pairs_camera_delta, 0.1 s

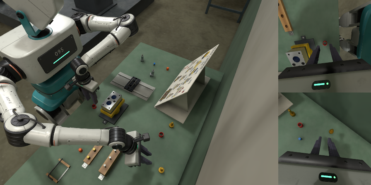R 42 300 790, 46 54 70, -2 79 -61, 28. L -264 42 973, 0 60 80, -86 -41 31, 42. Base. Camera 882, 1 -60 -80

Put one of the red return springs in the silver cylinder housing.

R: position x=+0 y=+0 z=+0 rotation rx=+0.0 ry=+0.1 rz=-0.1 | L: position x=-2 y=+17 z=+23 rotation rx=-0.3 ry=-0.2 rz=+0.2 | base forward=+0 left=+0 turn_left=+0.0
